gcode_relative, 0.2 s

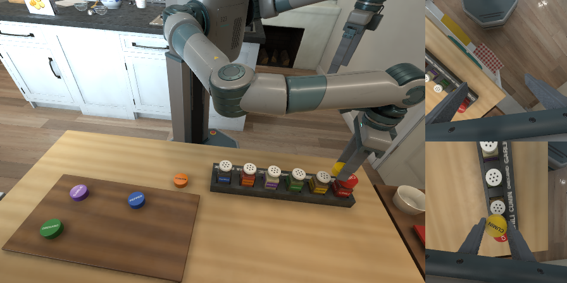R 746 -254 147, 0 0 -100, -32 95 0, 46. L 586 -17 318, 0 0 -100, 0 100 0, 128. Base. Camera 704 -799 593, -45 58 -68, 75 65 5

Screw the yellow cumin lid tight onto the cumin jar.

T1 G91 G1 X-2.5 Y-1.0 Z-0.7 A0.0 B0.0 C0.8 S36.2
